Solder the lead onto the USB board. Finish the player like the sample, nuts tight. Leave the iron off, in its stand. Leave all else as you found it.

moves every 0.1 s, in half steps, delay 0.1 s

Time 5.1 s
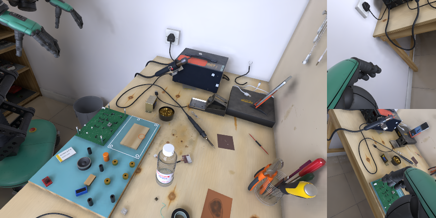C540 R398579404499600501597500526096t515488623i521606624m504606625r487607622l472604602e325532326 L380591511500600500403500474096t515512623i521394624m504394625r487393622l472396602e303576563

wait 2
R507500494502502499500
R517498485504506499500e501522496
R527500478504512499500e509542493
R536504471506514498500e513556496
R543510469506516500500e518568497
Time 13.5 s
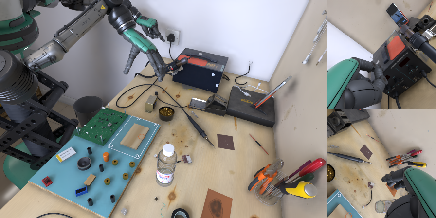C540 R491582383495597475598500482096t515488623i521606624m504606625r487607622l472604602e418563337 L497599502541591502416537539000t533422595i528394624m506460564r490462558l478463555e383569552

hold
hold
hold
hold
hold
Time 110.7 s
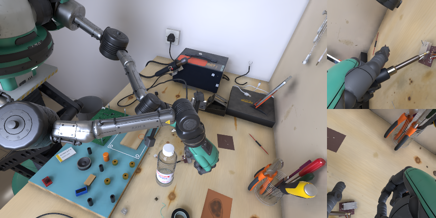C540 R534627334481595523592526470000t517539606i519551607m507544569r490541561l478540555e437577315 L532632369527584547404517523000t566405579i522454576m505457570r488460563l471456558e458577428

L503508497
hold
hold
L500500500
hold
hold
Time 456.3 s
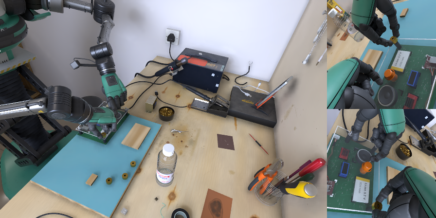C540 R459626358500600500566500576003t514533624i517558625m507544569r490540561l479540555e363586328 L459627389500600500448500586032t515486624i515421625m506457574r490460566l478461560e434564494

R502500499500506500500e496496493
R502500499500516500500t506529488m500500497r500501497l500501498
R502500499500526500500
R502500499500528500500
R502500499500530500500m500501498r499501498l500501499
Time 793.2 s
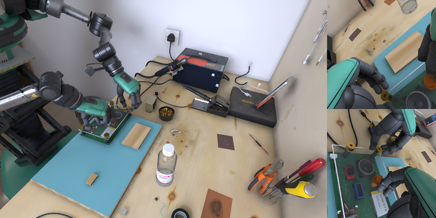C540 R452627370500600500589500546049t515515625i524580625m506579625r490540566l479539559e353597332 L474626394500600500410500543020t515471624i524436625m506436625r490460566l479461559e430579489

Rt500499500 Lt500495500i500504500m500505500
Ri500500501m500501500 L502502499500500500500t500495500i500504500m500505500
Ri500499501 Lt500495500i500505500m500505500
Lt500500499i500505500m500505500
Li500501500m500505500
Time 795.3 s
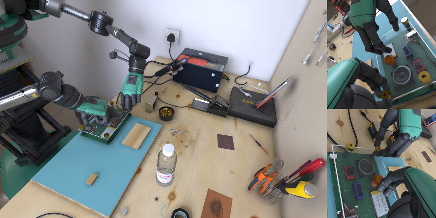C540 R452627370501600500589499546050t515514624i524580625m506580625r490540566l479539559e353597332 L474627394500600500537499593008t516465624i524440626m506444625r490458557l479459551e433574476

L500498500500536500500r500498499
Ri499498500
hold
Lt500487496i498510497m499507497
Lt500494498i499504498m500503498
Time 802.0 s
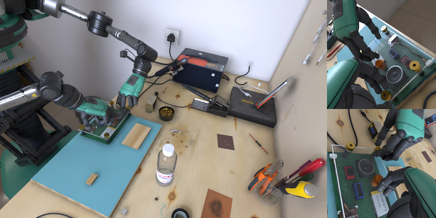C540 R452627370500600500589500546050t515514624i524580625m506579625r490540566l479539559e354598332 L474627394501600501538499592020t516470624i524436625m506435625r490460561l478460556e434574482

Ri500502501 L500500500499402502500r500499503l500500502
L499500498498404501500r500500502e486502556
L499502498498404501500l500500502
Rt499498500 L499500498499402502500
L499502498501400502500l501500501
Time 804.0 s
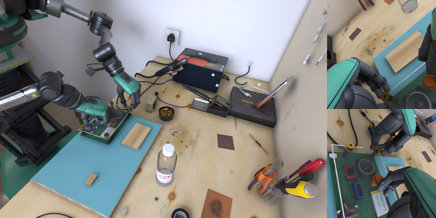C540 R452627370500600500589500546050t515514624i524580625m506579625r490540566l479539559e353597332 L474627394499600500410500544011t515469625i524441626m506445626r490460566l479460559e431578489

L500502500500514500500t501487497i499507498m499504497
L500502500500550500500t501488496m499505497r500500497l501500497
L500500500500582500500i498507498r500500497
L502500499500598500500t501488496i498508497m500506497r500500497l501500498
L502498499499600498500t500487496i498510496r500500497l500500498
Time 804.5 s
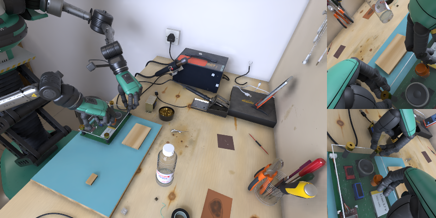C540 R452627370501600500589499546050t515514624i524580625m507579625r490540566l479539559e353597332 L474627395499600501440499580008t516466624i524441626m506445625r490460561l479460556e431575494

L502498499498598499500t500485495i498511496m500507497r500500497l500500498
Ri499500500 L502498499498596499500t499485495l500500498
L502498499498598501500r500499498l500499498
L502500499500600500500t499486495l500499498
Rm499501501 L502500499499600498500
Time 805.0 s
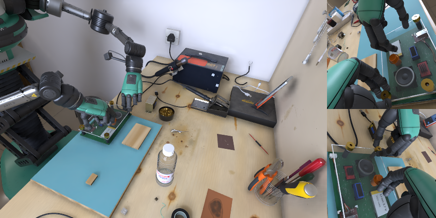C540 R452627370500600500589499546050t515514624i524580625m507579625r490540566l479539559e353597332 L474627394500600501521499598007t516466624i524441626m506445625r491460558l479459552e433575484

L500498500499588498500r499499499l500499499
Rt501500501 L500498500500554500500
Lt499487496m500507497r499499499l500499499
L502498499501504502500t498491497i498508497m500505498r500499499
hold
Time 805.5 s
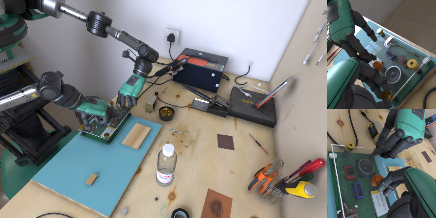C540 R452627370500600500589500546050t515515625i523580625m506579625r490540566l479539559e353597332 L474627394500600500559500581008t515466624i524441626m506444625r490458557l478458551e434573471

Ri501499500 L502500501500500500500t499489497i498509497m500506497r500498499
Lt499487496i498510497m500507497
Rt501499499 Lt499485495i498511496m500507496
Lt499491497i499507498m500505498
Lt500498499i499501499m500501499r500501500
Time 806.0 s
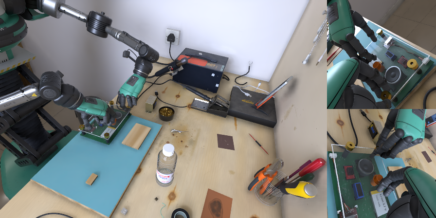C540 R452627370500600500589500546050t515514624i524579625m506579625r490540566l479539559e353597332 L474627394500600500559500581008t515466624i524442626m507444625r490457556l478458551e434573471

R498516499 Lt500501500i500499500m500499500
Lt500501500i499498500m500499500
Rt501500501 L500500500t500502500i500498500m500498500
Ri499501501m500501501 L500500500t500503500i500498500m500498500
Lt500504500i500497499m500496499
Rm501502500 Lt500501500
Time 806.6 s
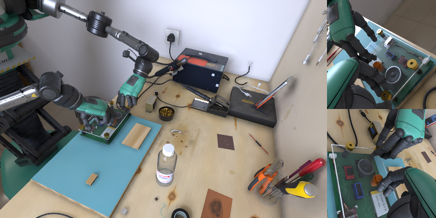C540 R452627370501600500589499546050t515514624i524579626m506579625r490540566l479539559e353597332 L474627395500600500559500581015t515469624i524438626m507441626r490458556l478458551e434573471

Rt501500500 Li500498500m499497500
Ri500501500 Lm500497500r500501502l500501502
Rm500499500 L502502499500488500500r500501503l500501503
Ri500502500 L504502499500454500500t500501500r500501507l501502506e499506556
L502500501501420502500r500501506l500501504
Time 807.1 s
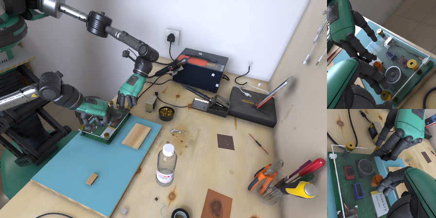C540 R452627370501600500589499546051t515514624i524579626m507580625r490540566l479539559e353597332 L474627394500600500554500584019t515470624i524435626m506436625r490459558l478459553e434573476

Rm499499500 L501500502501404502500l500500503
Ri500502500 L500500500501400502500r500501503l500500502
Rm499499500 L499502498500402500500r500500502
Rm500499500 L499500498498404501500r500500502e488510539
Rt501501501i500502500 L499500498499404502500i499501500l501500501
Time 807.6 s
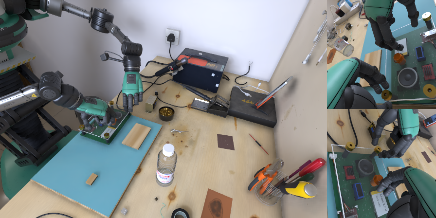C540 R452627370501600500589499546050t515514624i524579625m506580625r490540566l479539559e353597332 L474627395500600501474499597020t515471624i524435626m507436625r490460565l478460558e431575493

L500502500499400502500
Rt501501500m500499500 L501502498501400502500
Rt501500500m500499500 L501502498500408500500l500501501
L503500497502442499500
L502502499502476499500
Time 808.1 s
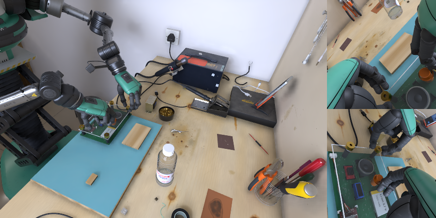C540 R452627370500600500589500546050t515514625i524580625m506579625r490540566l479539559e353597332 L474627394500600499412500548020t515471624i523436626m507436625r490460566l479461559e430580489

Ri500501500
Lt500498501i500504500m500502501
Lt500496501i500506500m500504501
Lt500495500i500506499m500505500
Lt500494500i500507500m500506500
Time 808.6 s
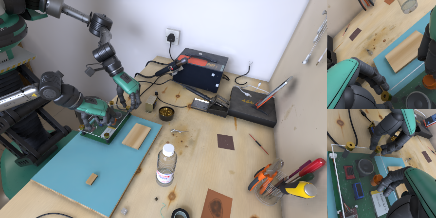C540 R452627370500600500589500546050t515514624i524580625m506579625r490540566l479539559e353597332 L474627394500600500410500544016t515469625i523439626m507437626r490460566l479461560e430580489

Rt501500500m501500500 Lt500499500i500501500m500506500
Ri500500501 Lt500499499i500501499m500506500
L502502499t500495498i499505498m500501499
Rm500501500 Lt501488497i499509498m499503498r500500499l500500499
Lt501483496i498510498m499505497r500500497l501500497
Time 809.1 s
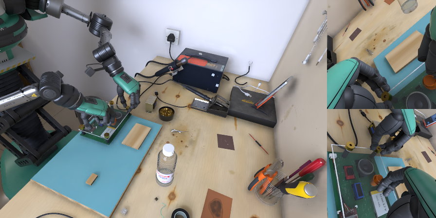C540 R452627370501600500589499546050t515514624i524579626m507579625r490540566l479539559e353597332 L474627394500600500410500544011t515468625i524442626m507443626r490460566l479461560e430580489

Ri500501500
L502502501500508500500t502484495i498509497m500506497r500500497l501499497
L502502501500542500500r500500497l501500497
L502502499500576500500i498510496r500500497l500500498
L504500499500596500500t502483494i498511496m499507497r500500497l500500498
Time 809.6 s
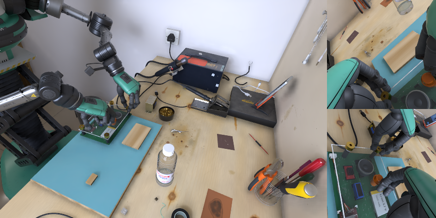C540 R452627370501600500589499546050t515514624i524580626m507580625r490540566l479539559e353597332 L474627394500600500420500559008t515466625i524442627m506444625r490460561l479461555e430578492

L504500499500600500500t501481494i497512496r500500497l500500498
L504500499498600499500t501481493m500508496l500499498
L504500499498600499500i497512495r500499498l500499498
Ri499500499 L504500499498600499500
L502500499500600500500
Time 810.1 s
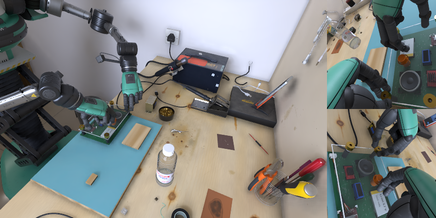C540 R452627370501600500589499546050t515514624i524580626m507580625r490540566l479539559e353597332 L474627395500600501484499599007t516466625i524442627m507444625r491460558l479460552e431576491

L502500499500602500500t500482494r499499499l500499499
Rm499500500 L501500498498594501500
Ri501500501 L500498500498558501500
Rm499500501 L500498500500522500500t499482494r500498499l500499500
hold
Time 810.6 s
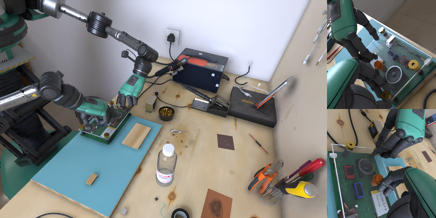C540 R452627370500600500589500546050t515514624i523580625m506579625r490540566l479539559e354597332 L474627394500600500557500582007t516466625i525442626m507444625r490459557l478459551e434574472

hold
Rt499500500 Lt500487496i498509497m499505497
Lt500496499i499503499m500502499
Lt500501500i500499500m500499500r500501500
Rt499501500m501500500 L502500499t500501500i500499500
Lt500502500i500498500m500498500
Lt500502500i500498500m500498500
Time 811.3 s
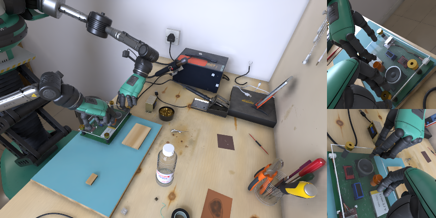C540 R452627370501600500589499546050t516514624i523579625m506579625r490540566l479539559e353597332 L474627394500600500558500581011t516467625i525440626m507442626r490458556l478458551e434573471

Lt500505499i499494499m500494499r500501502l500501501
Lt500503500i499495499m500494500r500501504l501503503
Li499498499m500496500l500501503
Lr500501506l501501505
L502502499500492500500t500499500
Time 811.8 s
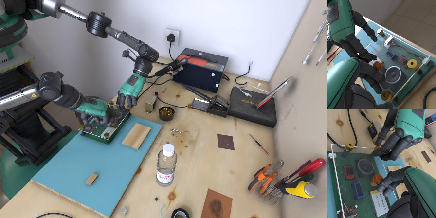C540 R452627370501600500589499545050t515514624i523579625m507579625r490540566l479539559e353597332 L474627394500600500558500581021t515472625i524435625m507435625r490459561l478460555e434573471

L502502499500458500500r500500504l500500503e500506552
Rm499501501 L502500501501424502500r500500502l500500502
Rt498501501i501501501 L501500502501404502500r500500502
L500500500499400502500
Ri501501500 L499500498498402501500l500500501
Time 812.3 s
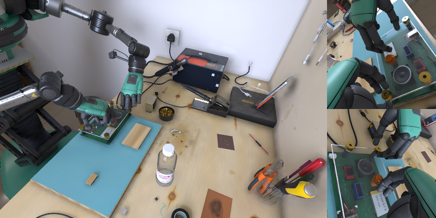C540 R452627370501600500589499546050t515514625i524579626m506579626r490540566l479539559e353597332 L474627395500600501509499600020t516471625i524435625m507435625r490460565l478460558e433575485

Rt499501500m500501500 L499502498499404502500
L499502498501406502500
L500502500501406502500
L502500499500402500500l501501500
Rm501501500 L501502498500404500500e501516466
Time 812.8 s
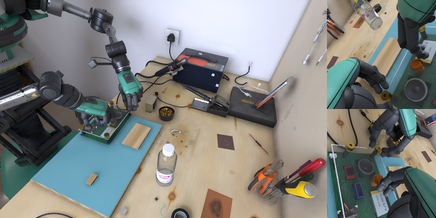C540 R452627370500600500589500546050t515515625i524580625m506579625r490540566l479539559e353597332 L474627395499600500427499568020t516471625i524435625m507435625r490460566l478461559e430577493

Rt499500499 L503502497500434500500
Ri500499500 L504500499500470500500
hold
Ri499499500 Lt499497499i500502500m500502500
Lt499494499i500504500m500505500
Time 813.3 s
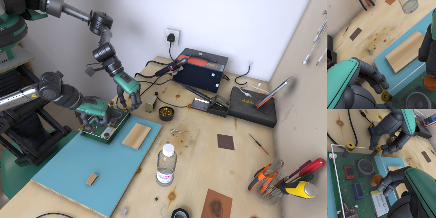C540 R452627370501600500589499546051t515514624i524580625m507579625r490540566l479539559e353598332 L474627395500600499410500543019t515470625i524436625m507436625r490460566l479461559e431578489

Rt500501500 Li500504500
Lt500501500i500505500m500505500
Li500505500m500505500
Li500505500m500505500
Rt500501501 Li500499500m500505500
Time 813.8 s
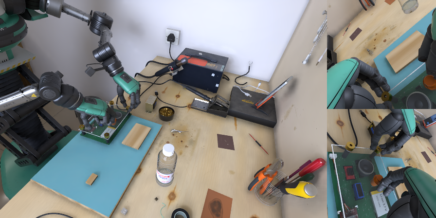C540 R452627370501600500589499546051t515514624i524580625m507580625r490540566l479539559e353598332 L474627394500600499410500543012t515470624i524442626m507444626r490460566l479461559e431578489

Lt500497499i499502499m499501499
Rm500500501 Lt501490498i499505498m499504498r500500498l500499499
Lt501487497i499508498m499505497r500500497l500500497
Ri499499500 L500502500500504500500
L500502500500536500500m500506497r500500497l501500497
L501502498502572499500r500500497
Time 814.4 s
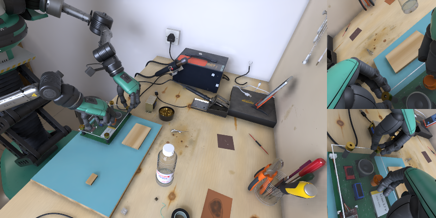C540 R452627370501600500589500546050t515514625i523579625m507579625r490540566l479539559e353597332 L474627395500600499411500546009t515467624i525442626m506445625r490460563l479461557e431577491

Rt501501500m499500500 L502500499500594500500t501489496i498508497r500500497l501499498
L502500499500600500500t500487496i497509497m500506497r500500497l500500498
L502500499498598501500t500485495i497510496m500507497l500500498
Rm500501500 L502500499498596499500i497511496r500499497l500500498
L502500499498596499500m499507497l500499498
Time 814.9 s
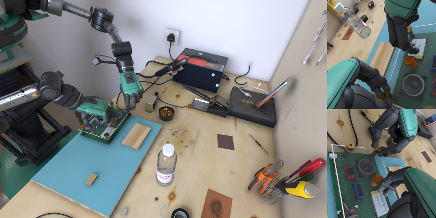C540 R452627370501600500589500546050t515514624i523579625m506579625r490540566l479539559e353597332 L474627394500600501472499596008t516467624i524442626m507445625r491460559l479460553e432574492

L502500499500600500500
Ri501499501 L502500499500600500500r499499499l500499499
L502500499500598500500
L502500499500570500500
L502500499500534500500t499486495r500499499l500499499
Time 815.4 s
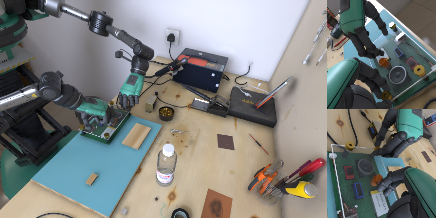C540 R452627370501600500589499546050t515514624i524579626m506580625r490540566l479539559e353597332 L474627394500600500546500589007t516466624i524442626m506446625r490459557l479459551e434574476

Rm500499500
hold
L502500501t498488496i498510496m500505497r500499500
Lt499495499i499504499m500502499
Ri500500499 Lt500501500i500499500m500499500r500501500
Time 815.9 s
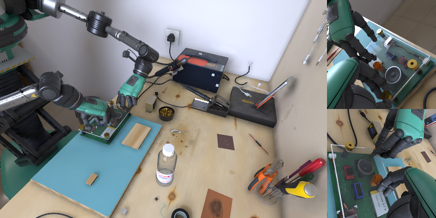C540 R452627370501600500589499546050t515514624i524579626m506579625r490540566l479539559e353598332 L474627394500600500559500581008t516466624i524442626m506445625r490457556l478458550e434573471

Lt500501500i500499500r500501500
Lt500502500i500499500m500499500
Lt500502500i500499500m500498500
Rt499500500 Lt500504500i499497500m500496500
Lt500502500i499497499m500496499
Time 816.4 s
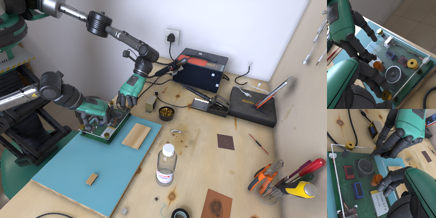C540 R452627370500600500589500546050t515514624i524579625m506579625r490540566l479539559e354597332 L474627394500600500559500581014t516469624i524438626m506442625r490458556l478458550e434573471

Ri499499500m501501500 Lt500500499i499497499
Lt500499500r500500501l500501501
L499500498500498500500i500499500m500497500r500501504l501503503
Ri500500501m500501501 L502502499500468500500m500497501r500501503l500501504e501502541
L502502501501432502500r500501506l500501503
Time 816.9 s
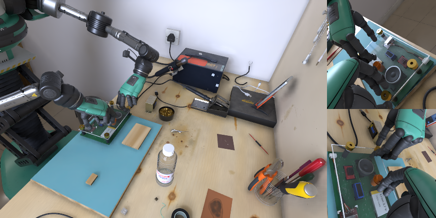C540 R452627370500600500589500546050t515514624i523579625m507579625r490540566l479539559e353597332 L474627394501600500557500582019t516470624i523435625m506438625r490459559l478460552e434573474

L501500502501408502500t499501500l500500505
L500500500498400501500i500501500m501499500r500500504
L499500498498402501500r500500502l501500504
L499502498499404502500r500500502e488508547
L500500500499404502500r500500502
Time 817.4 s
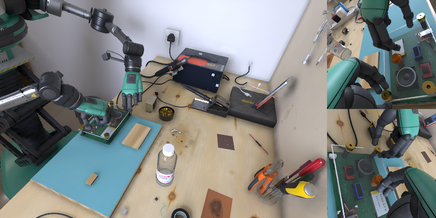C540 R452627370501600500589499546050t515514624i523579626m507579625r490540566l479539559e353598332 L474627395500600501481499598020t515471624i523436625m507435625r490460564l479461559e431574493

Rm499501500 L500502500501402502500
L502500499500400500500
L501504498500400500500
Ri501501500 L502502499500426500500
Rt501500500 L504500499500464500500
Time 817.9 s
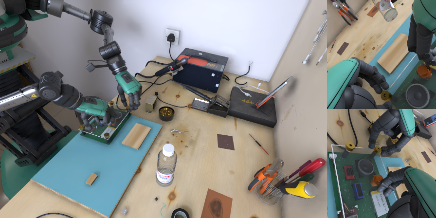C540 R452627370501600500589499546050t515514624i523579626m506580625r490540566l479539559e353598332 L474627395500600499418500558020t515471624i523436625m507435625r490460566l479461559e430578492

L504502501502490501500
Li500501500m500501500
Lt500496500i500505500m500505500
Rm501500500 L500500500500500500500
Rt500501500 Li500505500m500505500
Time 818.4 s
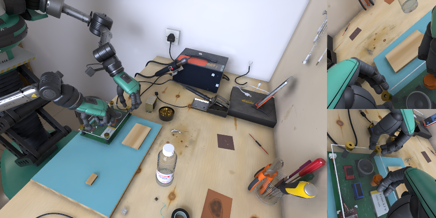C540 R452627370501600500589499546050t515514624i524579625m506580625r490540566l479539559e353598332 L474627395500600500410500544016t515469624i523439626m507438625r490460566l479461559e430579489

Ri500501500 L502502499t500501500i500502500m500505500
L502502499i500501499m500505500
Lm500506500
Lt500499500i500502499m500501499
Lt501493499i500505499m499503498r500500499l500500499
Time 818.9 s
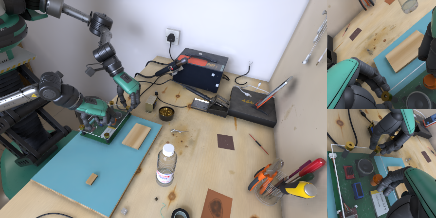C540 R452627370501600500589499546050t515514624i524579625m507580625r490540566l479539559e353598332 L474627395500600500410500544012t515470624i524440625m507444626r490460566l479461559e430579489

Rt499501501m500499501 Lt501487496i499508498m499505496r500500497l500500497
Lm499506497
L500500500500528500500t501489497r500500497l501500497
L502500499500566500500t501490497i498508498r500500497l501499498
L502500499500592500500l501499498
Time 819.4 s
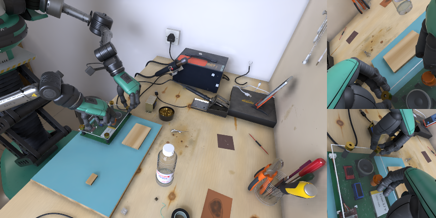C540 R452627370501600500589500546050t515514625i524580625m506579626r490540566l479539559e354598332 L474627395500600500421500561008t516467624i524441626m506445625r490460562l479460556e430578492

Ri500499500 L502500499500598500500t500488497i498509497m500506498r500500497l500500498
L502500499499598498500t500487496i498510496l500500498
Rt499501500 L502500499498598499500t500486496i498511496m500507497r500499497l500500498
Rm499500500 L502500499498598501500l500499498
Rt499500499 L502500499500598500500t499486495r499499498
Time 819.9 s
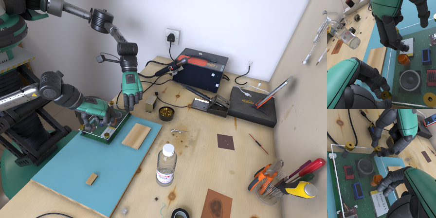C540 R452627370501600500589500546050t515514625i524579625m506579626r490540566l479539559e354598332 L474627395500600501493499600008t516466624i524441626m506445625r491459558l479460552e432575490

L502500499499600498500r499499498l500499499
L500500500499602498500
Rt500501500 L500500500498578501500
L500500500501538502500
Lt498492497i498509497m500504498r500499499
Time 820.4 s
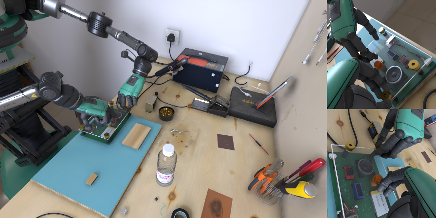C540 R452627370501600500589499546050t515514624i524579625m506579625r490540566l479539559e353598332 L474627394500600500558500581008t516466624i524441626m506445625r490458556l478459551e434574472

Rm501500500
Ri499500500 L500500500500500500500t499489497m500505498
Lr500499500
hold
Lt500488496
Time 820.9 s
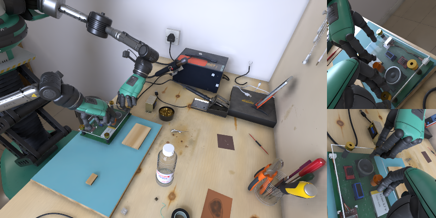C540 R452627370501600500589499546050t515514624i523579625m507579625r490540566l479539559e353598332 L474627394500600500559500581009t514467624i524441626m506445625r490457556l478459551e434573471

hold
Lt500493498i499505498m500503498
Rt500501501 Lt500499500i500501500m500501500
Lt500501500i500499500m500499500
Ri500500501 Lt500502500i500499500m500498500
Rm499501500 Lt500502500i500498500m500498500
Lt500503500i500498500m500497500
Li500496500m500496500
Lt500501500m500496500
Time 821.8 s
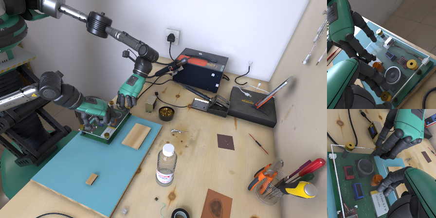C540 R452627370501600500589499546050t515515625i523579626m506580625r490540566l479539559e353598332 L474627395500600500559500581017t514471624i524438626m506440626r490457556l478459551e434573472

Ri501501500m500499500 Lm500497500r500501501l500501501
Lm500497500r500500503l500501504
Rt500500499 L504500499500482500500t501499500r500501504l500501503
L504500501500446500500r500501503l501501506
L503500503500416500500r500503504
